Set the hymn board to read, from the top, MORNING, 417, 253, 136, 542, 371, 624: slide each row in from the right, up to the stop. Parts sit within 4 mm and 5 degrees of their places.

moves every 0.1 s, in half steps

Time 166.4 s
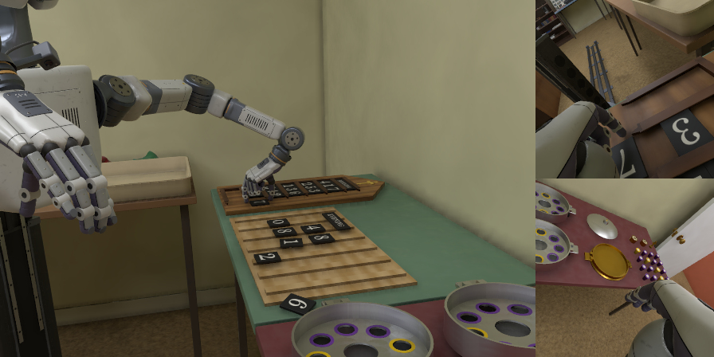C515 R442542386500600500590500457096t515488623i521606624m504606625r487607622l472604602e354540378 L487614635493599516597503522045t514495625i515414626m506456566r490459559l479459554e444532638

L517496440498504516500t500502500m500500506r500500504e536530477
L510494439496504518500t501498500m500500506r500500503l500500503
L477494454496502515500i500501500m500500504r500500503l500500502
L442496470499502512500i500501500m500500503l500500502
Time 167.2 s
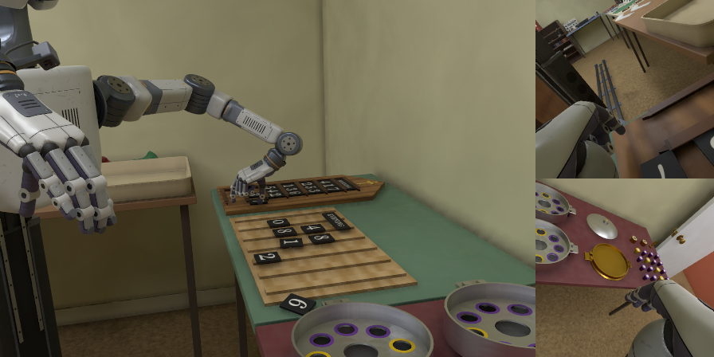C515 R442542386500600500590500457096t515488623i521606624m504606625r487607622l472604602e354540378 L478613631482597514597516519045t515494625i515412625m506456574r490459565l478460559e444532638

L484500582
L483500580
L487500566
L491500547
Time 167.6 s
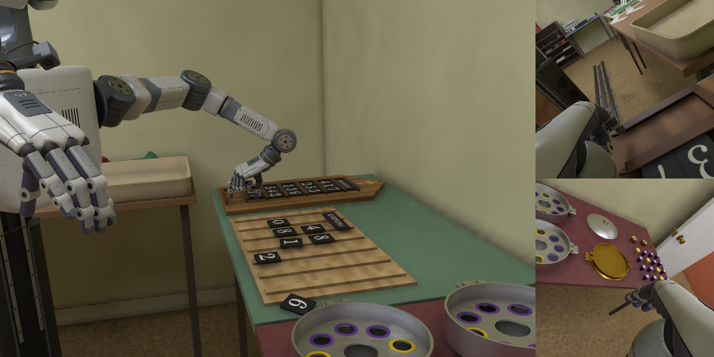C515 R442542386500600500590500457096t515488623i521606624m504606625r487607622l472604602e354540378 L475613645482597513597516519045t515494625i515412625m506456574r490460566l479461560e441529640

L496500525
hold
hold
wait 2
L504488488500498500500t500498500i500504500
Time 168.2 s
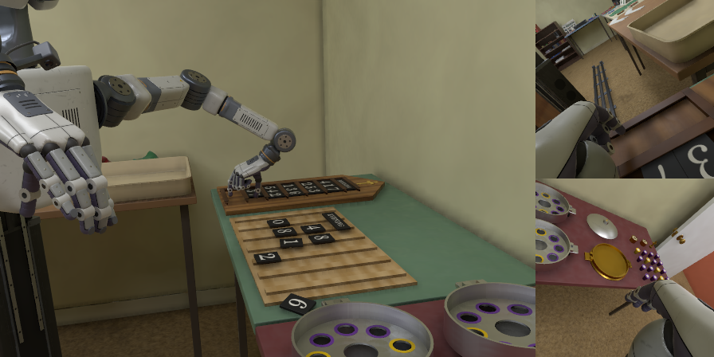C515 R442542386500600500590500457096t515488623i521606624m504606625r487607622l472604602e354540378 L474613647482597514597516519045t515494625i515412625m506456574r490460566l479461560e441529640

L511476470502492501500t501487500i501514500m500500499r500500499l500500499
L520470439503480500500t501475497i502526497m500500497r500500497l500500497
L529474411504470498500t502470495i503529495l501500497
L539484388507460498500t499508500i499489500m500500502r500500502l500500501
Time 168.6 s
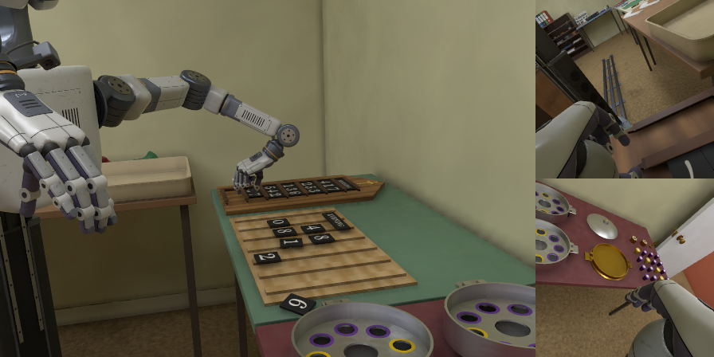C515 R442542386500600500590500457096t515488623i521606624m504606625r487607622l472604602e354540378 L478608636481597513594515531010t516472622i517438623m506456571r490460563l479461557e442529640

L543492381508452496500m500500502r500500502l500500502
L545500375508448499500i498479502m500500503r500500502
L545500375508448499500r500500501l500500501
L546502373508448499500
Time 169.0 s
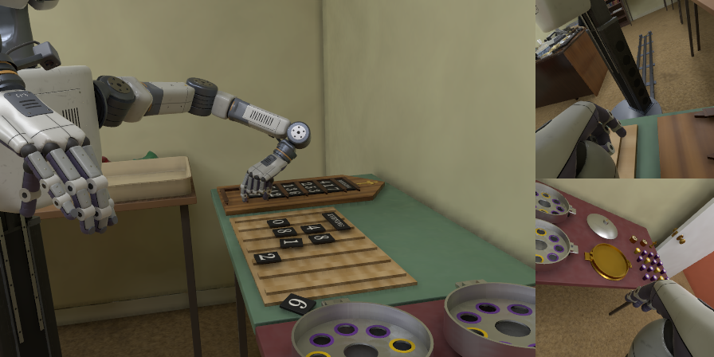C515 R442542386500600500590500457096t515488623i521606624m504606625r487607622l472604602e354540378 L486607612477597512579511561038t515489624i515417625m506456574r490460566l479461559e448534636

L546500373508446499500
L547500372507446501500
L546500373507448501500
L546500373508448503500e535518469
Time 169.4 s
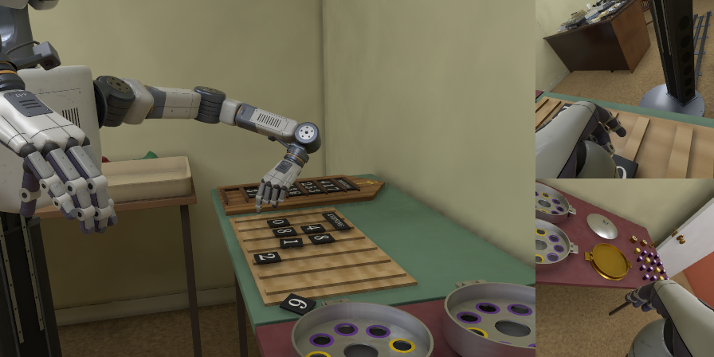C515 R442542386500600500590500457096t515488623i521606624m504606625r487607622l472604602e354540378 L495607587473596509553507585039t515490624i515417625m506456575r490460566l479461560e454540631

L548500375508446503500e533518468
L546502376508446503500
L544506379508448503500
L541512390505454504500
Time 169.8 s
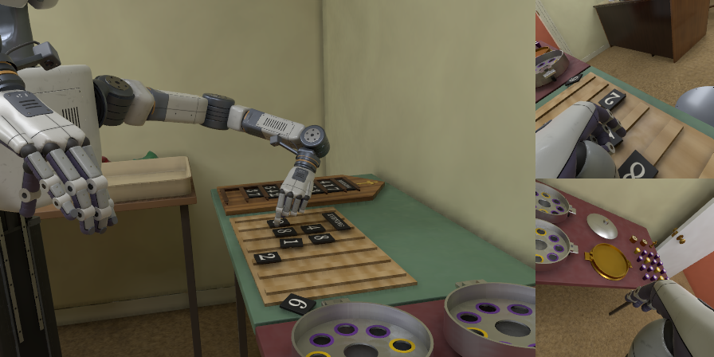C515 R442542386500600500590500457096t515488623i521606624m504606625r487607622l472604602e354540378 L504607562467594504519503598039t515490624i515416625m506456575r490460566l479461560e461544624

L534520408505462504500
L523526439503474502500
L512526469503484500500
L505518491
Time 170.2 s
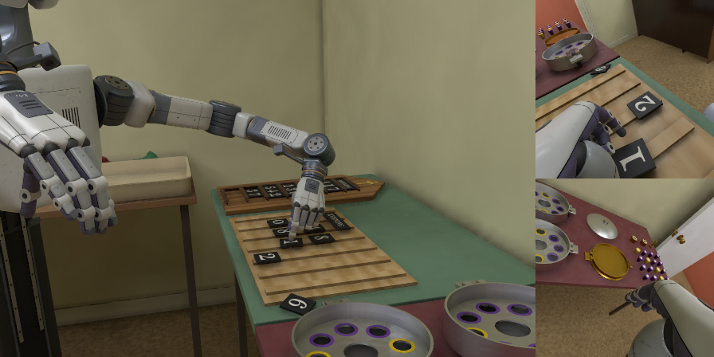C515 R442542386500600500590500457096t515488623i521606624m504606625r487607622l472604602e354540378 L509611548465594500500500600039t515490624i515416625m506456575r490460566l479461560e465549618

hold
L500502500
hold
hold
L500516500498500499500t501494500i500506500
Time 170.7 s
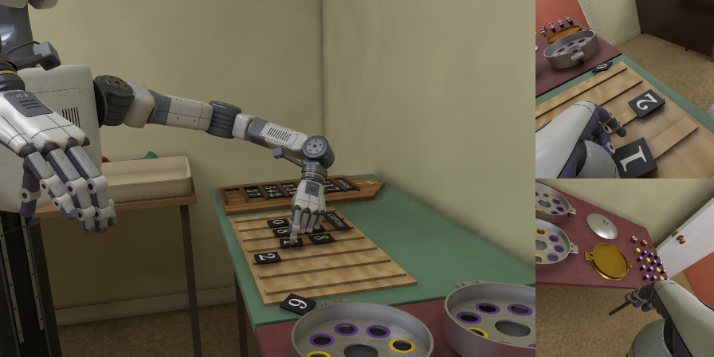C515 R442542386500600500590500457096t515488623i521606624m504606625r487607622l472604602e354540378 L509612548466594499499500600038t515490624i515417625m506456575r490460566l479461560e465549618

L500530500497500500500
L500526500t500495500
Lt500496500i500505500
Li500505500
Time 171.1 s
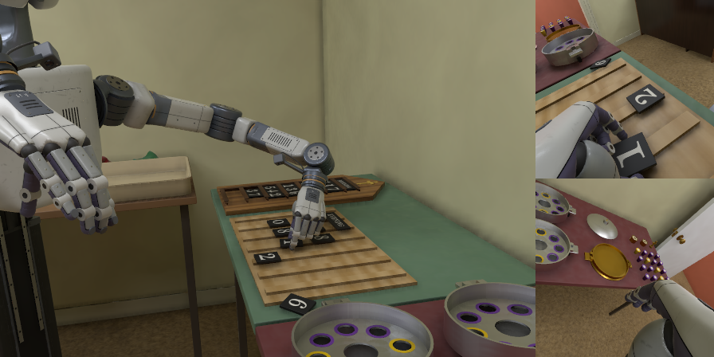C515 R442542386500600500590500457096t515488623i521606624m504606625r487607622l472604602e354540378 L509616548465594498499501600028t515484624i515424625m506456575r490460566l479461560e465551617

L500500500t500497500
Lt500499500i500501500
L500498500t500494499i500505499m500500498r500500498l500500498
L499486502t500493499i500506499m500500497r500500497l501500497
L497470510t500492499i500507499m500500497r500500497
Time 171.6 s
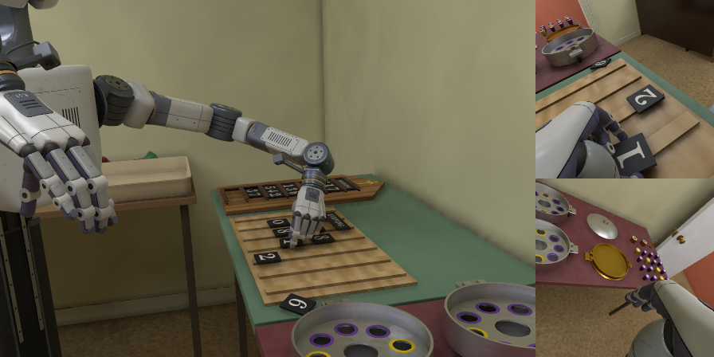C515 R442542386500600500590500457096t515488623i521606624m504606625r487607622l472604602e354540378 L509616548465594498499501600027t515483624i515425625m507456573r490460564l479461558e465551617

L491458534500498500500i501507499m500500497r500500497l501499497
L485454562500496500500m500500497r500500497
L477466594500494500500m500500497r500500497l500500498
L472484613500494500500m500500497r500500497l500500498
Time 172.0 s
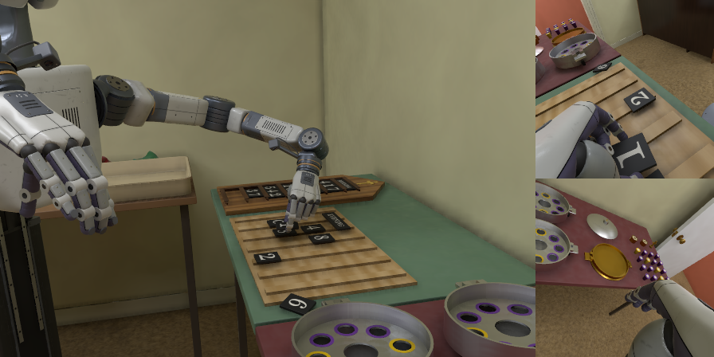C515 R442542386500600500590500457096t515488623i521606624m504606625r487607622l472604602e354540378 L507607559466594498496501600026t515482624i515425625m507456569r490460561l479460555e459544626

L470496626500492500500
L468498628500492500500m500500497r500499498l500499498
L468500628500492500500
L467500626502492501500
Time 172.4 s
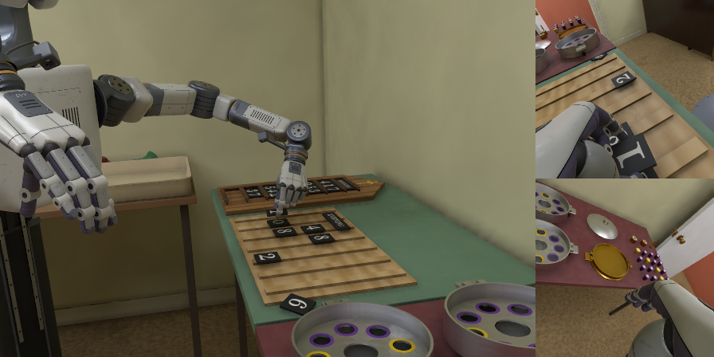C515 R442542386500600500590500457096t515488623i521606624m504606625r487607622l472604602e354540378 L500607584466594496491501600027t515482624i515425625m507456566r491459558l479460553e447534636

L468500625502492501500m500499499r499499499l500499500
L468500628502492501500
L468502628500494500500
L471502625500492500500
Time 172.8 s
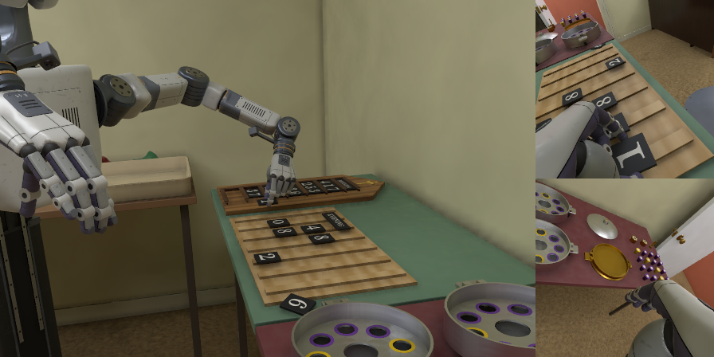C515 R442542386500600500590500457096t515488623i521606624m504606625r487607622l472604602e354540378 L494607609466594494486501599027t515482624i515425625m507455565r490459558l478459552e439525641

L470506619502492501500e480484510
L473512606502494501500e488498506
L480524581501496498500
L486534553
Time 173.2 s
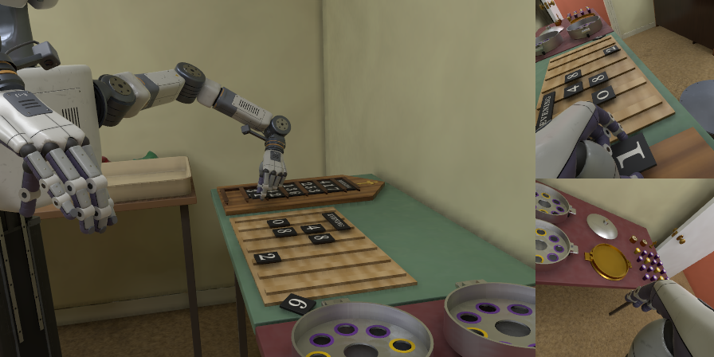C515 R442542386500600500590500457096t515488623i521606624m504606625r487607622l472604602e354540378 L489609630467594493481501598027t515482624i515425625m507455565r490459558l478459552e437524642

L493536528502498501500
L497528510
L500516503
hold
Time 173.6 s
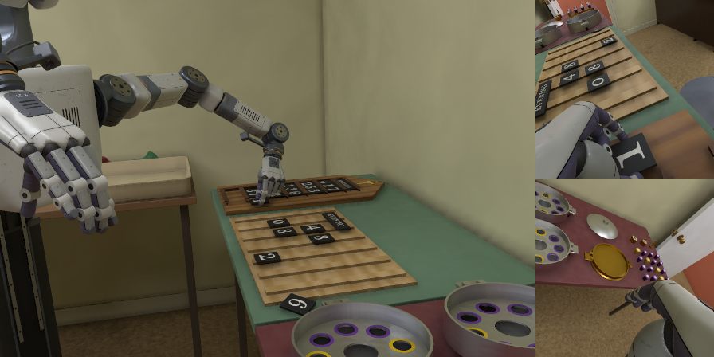C515 R442542386500600500590500457096t515488623i521606624m504606625r487607622l472604602e354540378 L488615633467594493480500598027t515482624i515425625m507455565r490459558l478459552e439526641

hold
hold
hold
L499500502500502500500t500496500i500503500
Lt499500500i500500501
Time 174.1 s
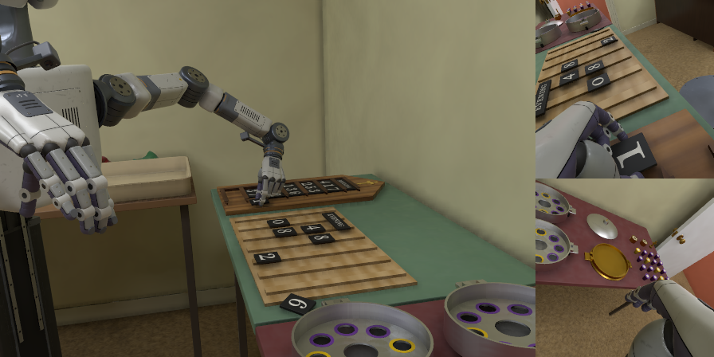C515 R442542386500600500590500457096t515488623i521606624m504606625r487607622l472604602e354540378 L488615633467594493480500598027t515482624i515425625m507455565r490459558l478459552e439526641

L499500504t500502500i500498500
L498498509503500500500t500505500i500497500
L497496520513500503500t500507500i500494499m500501502r500500502l500500502
L494492533522498504500i500494500m500501505r500502503
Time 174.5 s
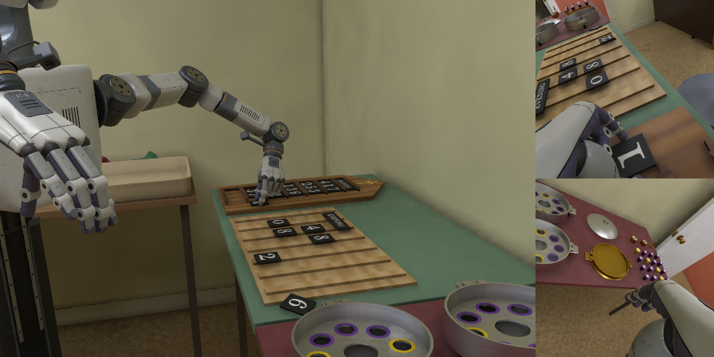C515 R442542386500600500590500457096t515488623i521606624m504606625r487607622l472604602e354540378 L487614636466594497481497598033t515487624i515421625m507455565r490459558l478459553e438526641

L491492554519498505500t500503500m500500506r500501506l501503503
L486496570513500503500m500500506l501502503
L487500569m500500504l500500503
L489500553m500501503r500500502l500500503
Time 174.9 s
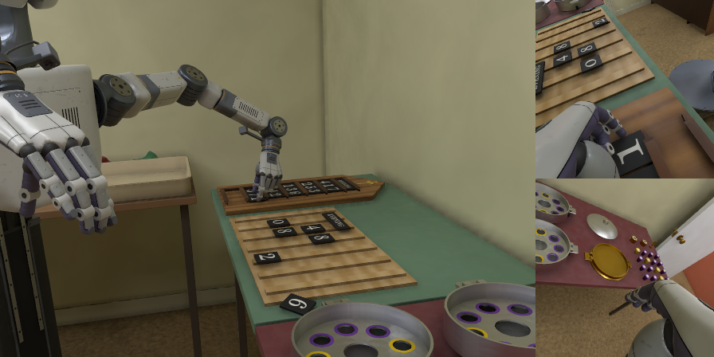C515 R442542386500600500590500457096t515488623i521606624m504606625r487607622l472604602e354540378 L485613648464593506481487597038t515490624i515417625m507456572r490460564l479461557e438526641

L495500529r500500502
L497500510
Li500501500l501500501
L500500500
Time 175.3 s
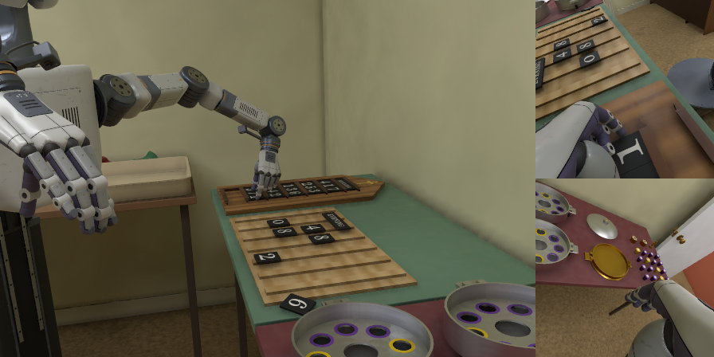C515 R442542386500600500590500457096t515488623i521606624m504606625r487607622l472604602e354540378 L484613651464593506481487597038t515490624i515417625m507457574r490460566l479461559e439527641

hold
Li500499500
Lt500505501i500493501
Lt500513501i500486501
Lt500519499i500481498
Lt500517498i500484497
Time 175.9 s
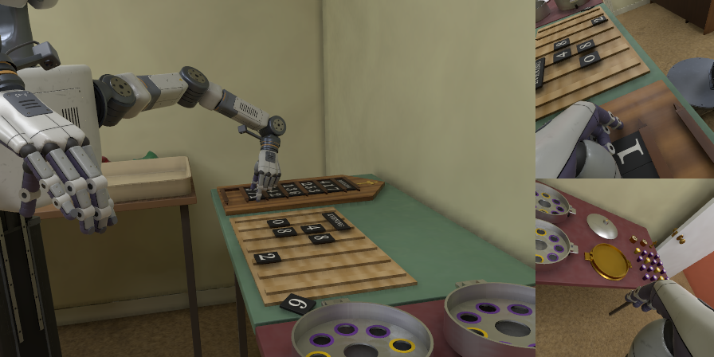C515 R442542386500600500590500457096t515488623i521606624m504606625r487607622l472604602e354540378 L484613651464593506481487597062t515505625i515400626m507457574r490460566l479461559e439527641

hold
hold
hold
hold
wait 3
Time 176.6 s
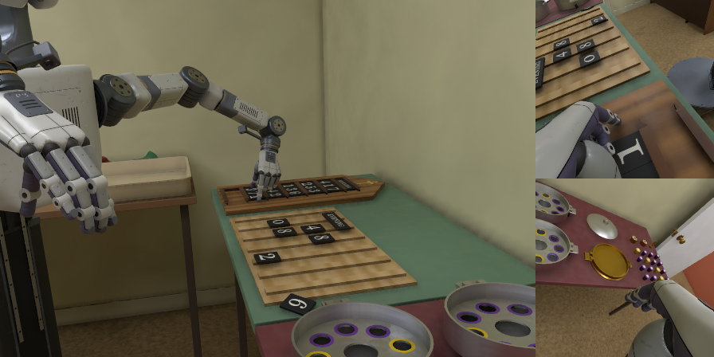C515 R442542386500600500590500457096t515488623i521606624m504606625r487607622l472604602e354540378 L484613651464593506481487597071t515512623i515395624m507457574r490460566l479461559e439527641

L503486487500498500500t500485502i500509502
L505474468501496498500t500483500i500512502
L509468433501494498500t500485497i500513500
L513472403501490496500i500509495
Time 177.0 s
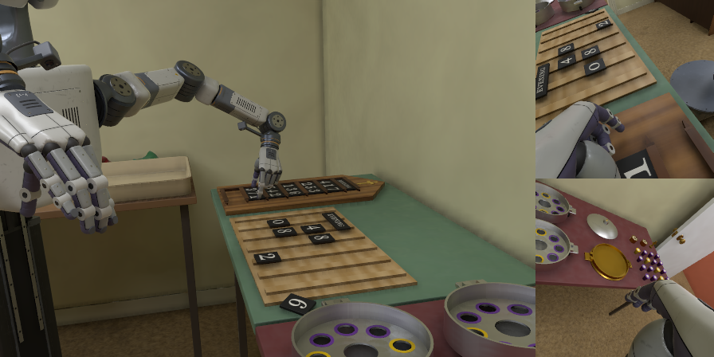C515 R442542386500600500590500457096t515488623i521606624m504606625r487607622l472604602e354540378 L486609643465593505478486596046t515495622i515409625m507457574r490460566l479461559e436522642

L518480374499484494500t500492502i500509501m500500499r500500499l500500499
L517490366499482494500t500501501i500500499m500499500r500500501l500500501
L517498358499482494500t500496500i500504499r501500500l500500501
L520500358499482494500t501487500i502514497m500500498r500500498l500500498
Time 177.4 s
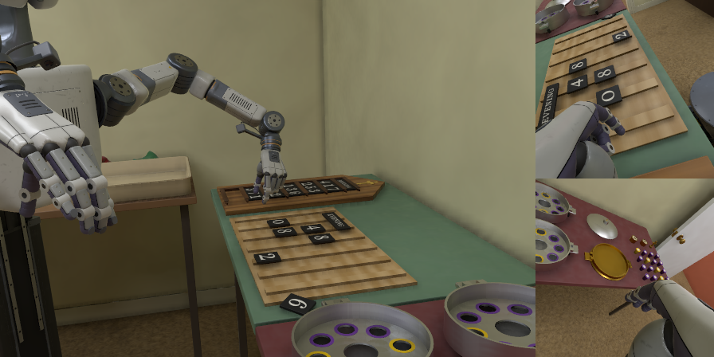C515 R442542386500600500590500457096t515488623i521606624m504606625r487607622l472604602e354540378 L489607616468595502466487593040t515491623i515416623m507456574r490460566l479461560e432516643

L519500360501480496500t500503499i500499496m500500501r499500500l501500500
L518500357502480494500t500503499i500497500m500500501r500500501l501500500
L518500357501480493500t500497500i500502500m500500499r500500499l500500499
L517500358501480493500t500502498i500497500m500500501r500500501l500500501
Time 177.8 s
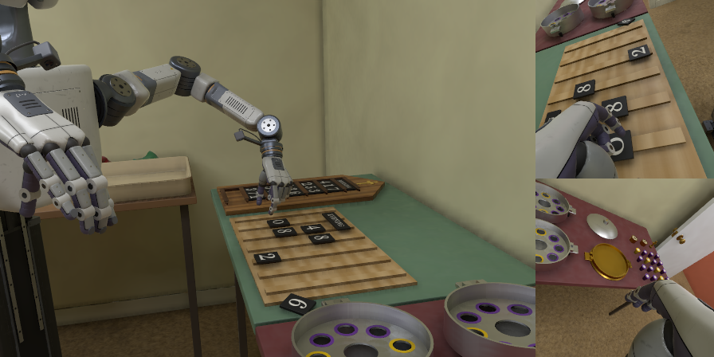C515 R442542386500600500590500457096t515488623i521606624m504606625r487607622l472604602e354540378 L493607588472596499454487588034t515487623i516419622m507456573r490460565l479461558e434518643

L517500358499480494500t500498501i500503498m500500499r500500499l500500499
L518500357501480496500t500493501i500508498m500500497r500500497l500500498
L519498360502480494500t501488501i501512498r500500497l501500497
L518498357502480494500t501492500i501507499m500500497r500500497
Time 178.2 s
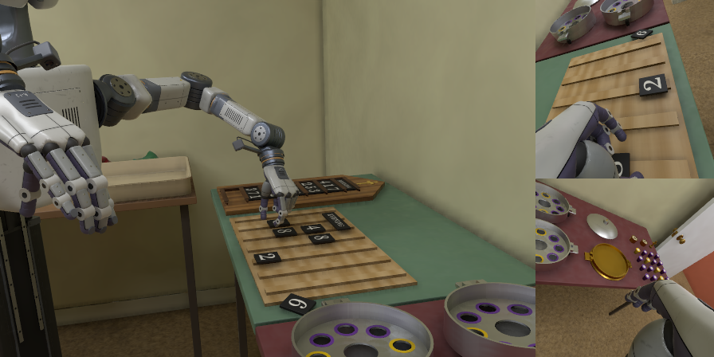C515 R442542386500600500590500457096t515488623i521606624m504606625r487607622l472604602e354540378 L497607559475597497442488581023t516480623i516427620m507456570r490460563l479461557e443529639

L519500360502482494500t500498500i500501500m500500497r500500497l501499498
L518500357502480494500t500502500i500498501m500500497l500500498
L520500358504480495500i500497501m500500497r500500497l500500498
L520500358504480495500i500498500m500500497r500499497l500500498e576580407
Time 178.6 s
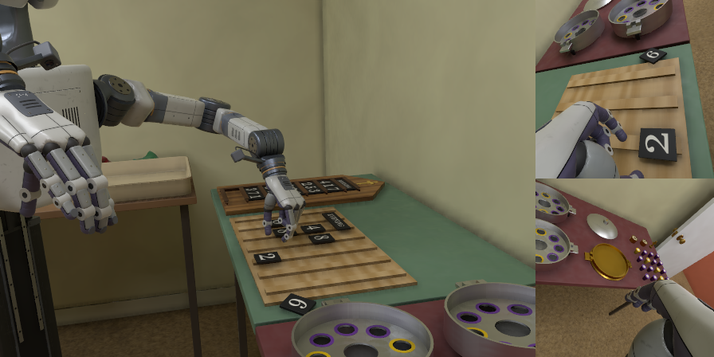C515 R442542386500600500590500457096t515488623i521606624m504606625r487607622l472604602e354540378 L501607531478598496432488573025t516481623i516426620m507456567r490460560l479461554e456547627

L520500355504480495500i500500499m500500497l500499498
L518500357503480492500t500499500m500500497r500499498l500499498
L518500357503480492500m500499498r500499498
L519500360504480495500t499500500m500499498l500499499
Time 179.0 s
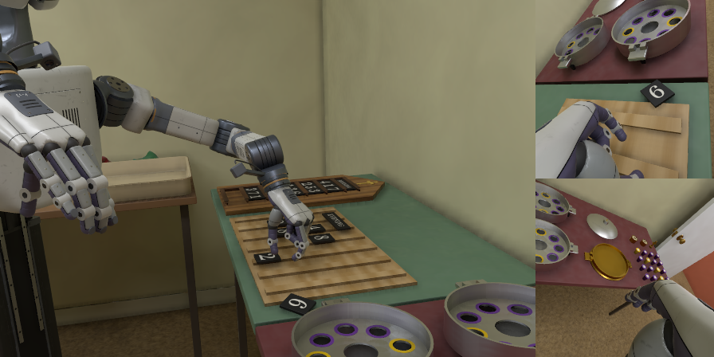C515 R442542386500600500590500457096t515488623i521606624m504606625r487607622l472604602e354540378 L505607502483598496423489563024t516480623i516426619m507456563r490459557l478459552e470561604

L517502361504482495500t500501500i500499501r499499499l500499499
L517510368504484495500r499498499l500499499
L512526390504486495500t500501500e517520384
L509542421502490497500e505516415
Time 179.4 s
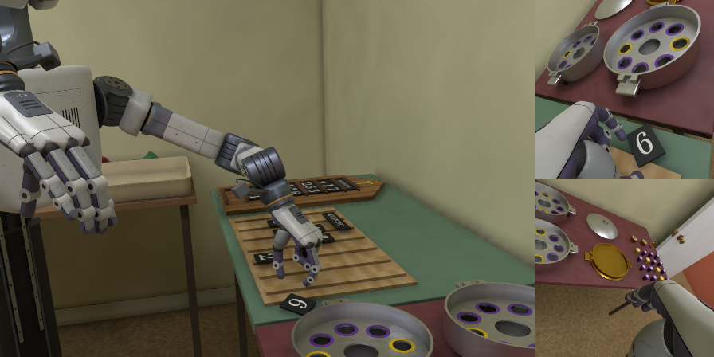C515 R442542386500600500590500457096t515488623i521606624m504606625r487607622l472604602e354540378 L508610478485599497416489554026t516481623i516425620m507455562r490457556l478458551e477567577

L505546455501494498500t500499500i500501500
L502540481
L502524497
L500510500498500499500
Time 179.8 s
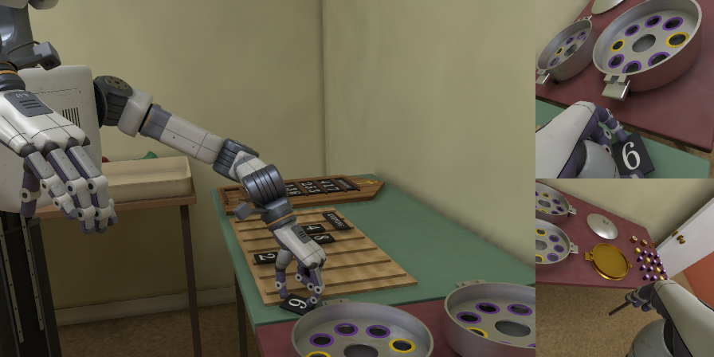C515 R442542386500600500590500457096t515488623i521606624m504606625r487607622l472604602e354540378 L508617474486599497415489552025t516480623i516426620m507455562r490457556l478458551e476569570

hold
hold
hold
L502512501501500498500t499512496i499492493m500501512r500503510l501503509
L503524500t499511493
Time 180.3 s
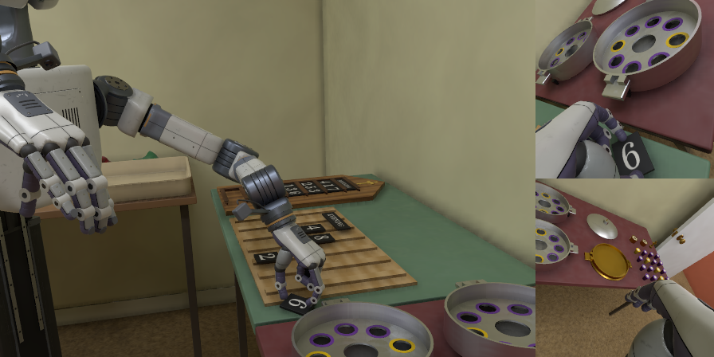C515 R442542386500600500590500457096t515488623i521606624m504606625r487607622l472604602e354540378 L508617474486599497415490552027t516482623i516425619m507456565r490458558l478459553e476570570

L501528498501502498500i499494493
L500520500t500507503i501501493
L499518502t500506506i501504494
L498520503t500505506i500504496
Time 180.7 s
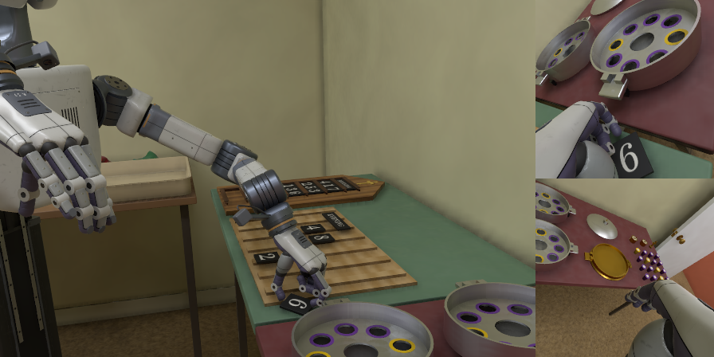C515 R442542386500600500590500457096t515488623i521606624m504606625r487607622l472604602e354540378 L509618474487599497416491553037t514491621i516422608m507456574r490460566l479461560e475570570

Li500504499
Li500505500
Li500505500
Li500505500
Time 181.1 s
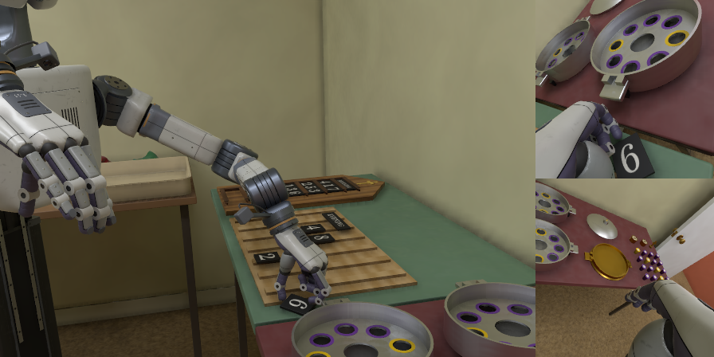C515 R442542386500600500590500457096t515488623i521606624m504606625r487607622l472604602e354540378 L509618473486599497416490553033t514490623i517427608m507456574r490460566l479461560e476570569

Li500505500
Li500505500
L493526505i500505500
L493518505i500505500
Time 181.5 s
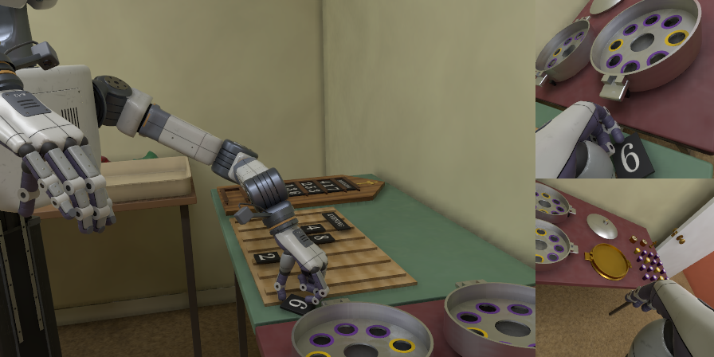C515 R442542386500600500590500457096t515488623i521606624m504606625r487607622l472604602e354540378 L509618473486599498416490553030t514490623i517433608m507456574r490460566l479461560e476570569

L493510505i500505500
L497498508i500505500
L496476512497498498500i501505500
L494452521497496498500i501505500
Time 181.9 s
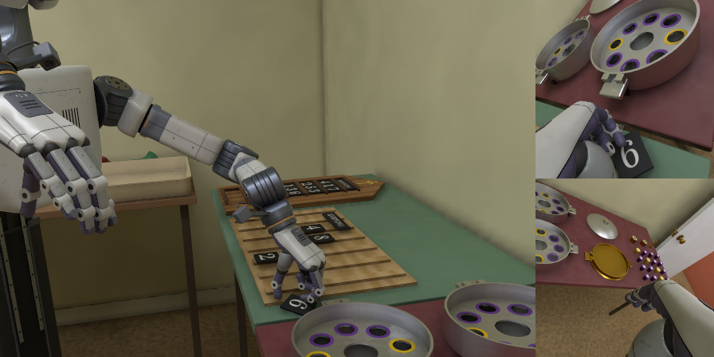C515 R442542386500600500590500457096t515488623i521606624m504606625r487607622l472604602e354540378 L508617475486599498416490553033t515495623i518439608m507456574r490460566l479461560e476570571

L490442545497494498500i501505500
L483452573498490499500i500505500e499478573
L477470604497486500500i500505500e487482604
L472486623497482500500i500505500e472484620
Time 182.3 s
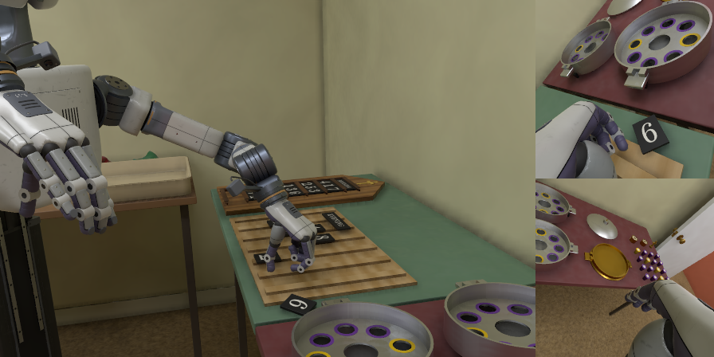C515 R442542386500600500590500457096t515488623i521606624m504606625r487607622l472604602e354540378 L505607487488599495412492547030t515496623i519445608m507456574r490460566l479461560e475566584

L468498635497482500500t500493496i500501499m500500499l500500499e459482630
L467500636497482500500t500496495i500502500m499500500l501500500e449470633
L467502636497482500500t500496492e442456632
L468500635497480500500t500497491
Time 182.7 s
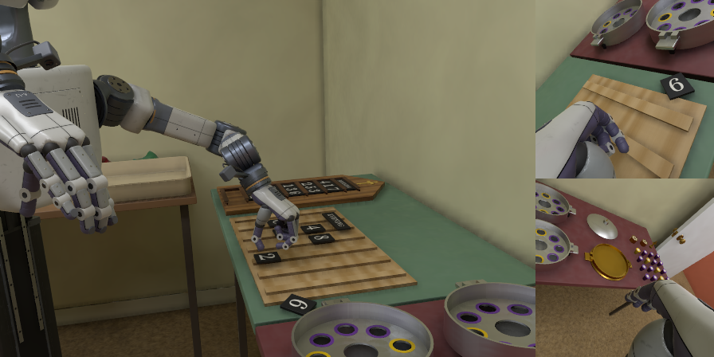C515 R442542386500600500590500457096t515488623i521606624m504606625r487607622l472604602e354540378 L499607514489599491407493536023t515490618i519448608m506456574r490460566l479461560e466561610

L468500638497480500500t500496491
L468500635497482500500t501495492
L468500635497482498500t501495494
L468502635497480498500t501496497
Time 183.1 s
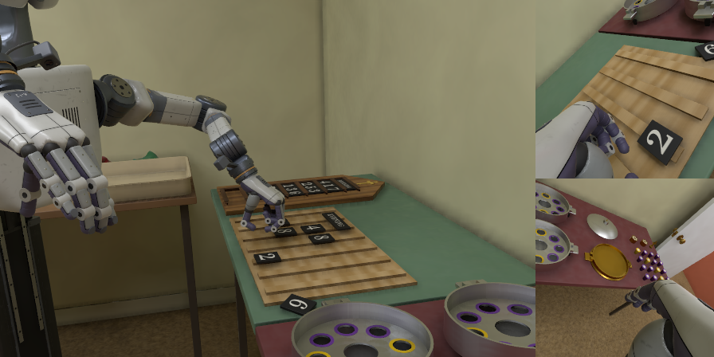C515 R442542386500600500590500457096t515488623i521606624m504606625r487607622l472604602e354540378 L493607541492599487403495523017t516484607i519448608m506456574r490460566l479461560e450543633

L468502638498480499500t500496499
L468500638497482500500t500495500
L468500635498482499500t500495500e419362525
L468500638497480498500t501495500
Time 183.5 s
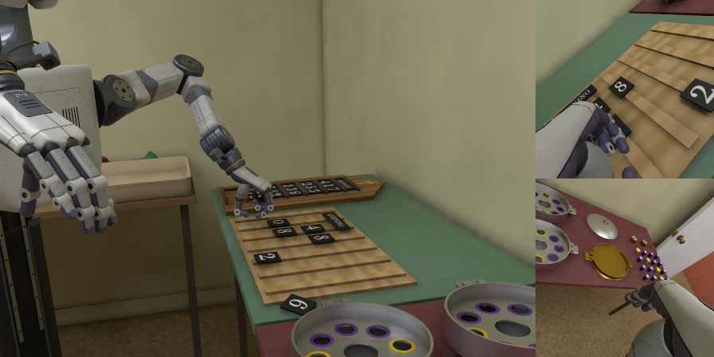C515 R442542386500600500590500457096t515488623i521606624m504606625r487607622l472604602e354540378 L486607568495599484401496511011t516478607i519448608m506456574r490460566l479461560e434514642

L469500636497480498500t501495500
L467500639498480499500t501495500
L467500636498482499500t500495500
L468500635497482498500t500495500
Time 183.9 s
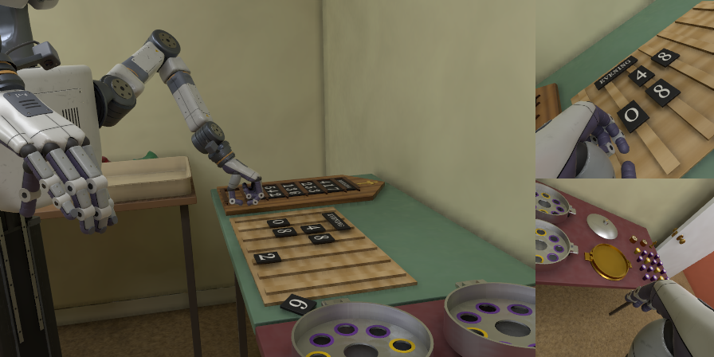C515 R442542386500600500590500457096t515488623i521606624m504606625r487607622l472604602e354540378 L480607595499598482400498497005t517472607i519448608m506456574r490460566l479461560e417498643

L467502632497482498500t500495500
L467504632498480499500t500495499
L471514615498484499500t500495499
L476528598498486499500t500495500
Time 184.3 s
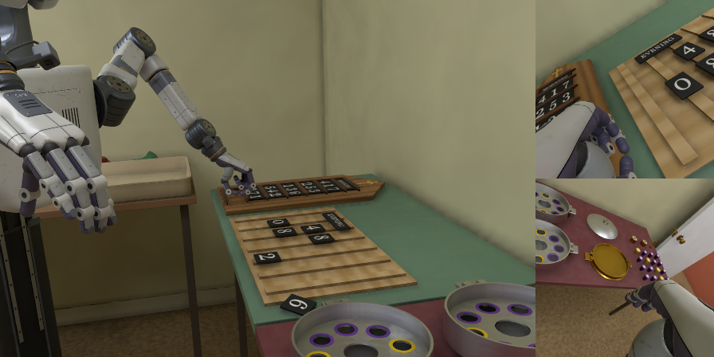C515 R442542386500600500590500457096t515488623i521606624m504606625r487607622l472604602e354540378 L474608620503598480401500485000t517466606i519448608m506456574r490460566l479461560e399497644

L485542564t500495500
L492546537500494500500t500496500
L497540513t500495500
L501530506t500495500
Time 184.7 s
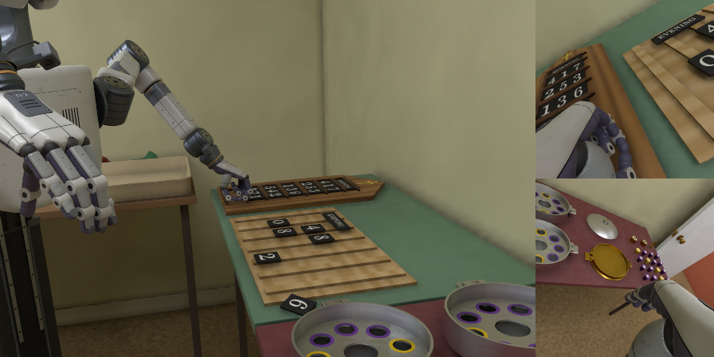C515 R442542386500600500590500457096t515488623i521606624m504606625r487607622l472604602e354540378 L472616629504598479402500480000t517461607i519448608m506456574r490460566l479461560e394506646

Lt501500500i500501499
L500506500t501498498i501504498m500500499r500500499l500500499
Lm500500497r500500497l500500498
Ll500500497
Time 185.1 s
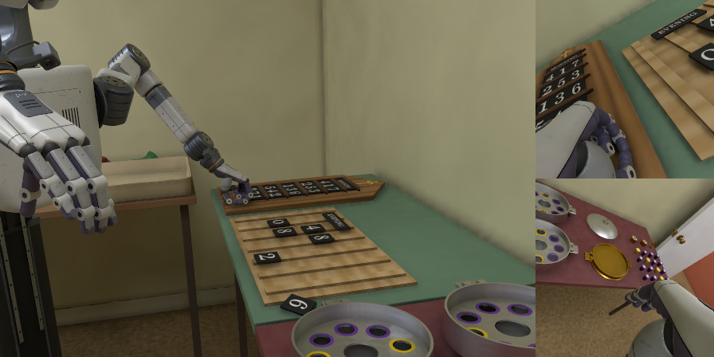C515 R442542386500600500590500457096t515488623i521606624m504606625r487607622l472604602e354540378 L471618630504598479402500480000t518460606i519449608m506456573r490460565l479461559e395508647

Lm500500497r500500497
L501492498t500500501i500499500r500500499
L501478496t499509505i498487505m500500501r500500501l500500501
L502458491t496522508i496474507m500500502r500500502
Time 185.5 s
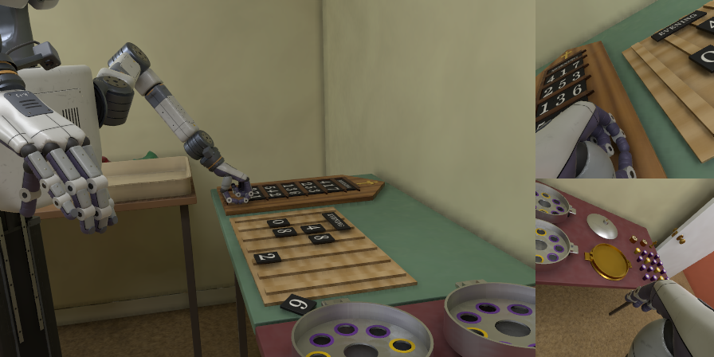C515 R442542386500600500590500457096t515488623i521606624m504606625r487607622l472604602e354540378 L472616629504598480402500480000t517462608i519446610m506456570r490460563l479461557e395506646

L503440487t497525507i496473506m500500502r500500502l500500502
L503436487i498480502m500500503r500500502
L501448488t500511501l501500502
L501468493t500505500i500496500
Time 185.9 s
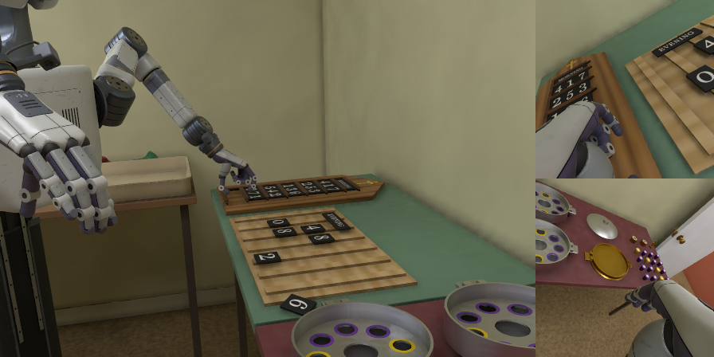C515 R442542386500600500590500457096t515488623i521606624m504606625r487607622l472604602e354540378 L472605627504598480402500480035t514487615i516417615m506456574r490460565l479461559e395495643

L501486498
Lt500501500
hold
L500500500
